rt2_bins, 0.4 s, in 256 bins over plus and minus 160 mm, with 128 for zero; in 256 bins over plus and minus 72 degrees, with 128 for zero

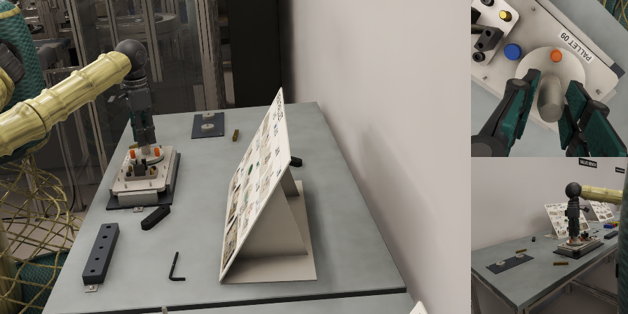R 412 -531 113, 0 0 -100, -2 100 0, 32. Base. Camera 149 -1936 672, 32 85 -42, 92 -39 -8

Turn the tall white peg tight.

0 128 128 128 128 128 80 254 128 128 128
